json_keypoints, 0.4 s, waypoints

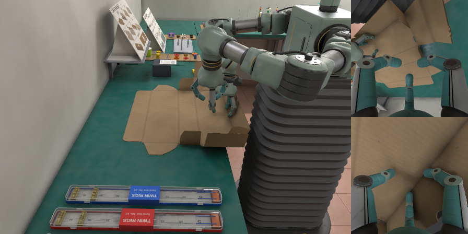R 353 -43 823, 1 0 -100, -100 0 -1, 69, tips 0 -43 145, 37 21 146, -37 21 145. L 457 218 998, -7 -24 -97, -4 97 -24, 37, tips 0 26 132, 23 -13 133, -23 -13 132. Base. Camera 582 1081 1436, -1 -86 -50, -100 -1 2
{"right": {"points": [352.3, -42.6, 942.7, 397.8, -43.0, 823.0, 308.4, -43.2, 822.4], "thumb": [0.0, -43.1, 145.3], "index": [36.9, 21.0, 145.5], "middle": [-36.8, 21.0, 145.2]}, "left": {"points": [466.0, 247.0, 1113.7, 456.2, 245.5, 990.7, 458.3, 190.3, 1004.4], "thumb": [0.0, 26.2, 132.2], "index": [23.0, -13.4, 132.8], "middle": [-23.0, -13.3, 132.5]}, "base": [0.0, 0.0, 0.000]}

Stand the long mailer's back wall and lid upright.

{"right": {"points": [335.4, -42.3, 942.7, 381.0, -42.8, 822.8, 290.4, -42.9, 822.5], "thumb": [0.0, -42.6, 145.4], "index": [36.8, 21.0, 145.4], "middle": [-37.5, 21.4, 145.6]}, "left": {"points": [463.7, 247.8, 1114.3, 453.4, 245.6, 991.4, 455.5, 190.9, 1005.2], "thumb": [0.0, 25.7, 132.6], "index": [23.1, -13.4, 132.9], "middle": [-23.1, -13.5, 132.3]}, "base": [0.0, 0.1, 0.000]}
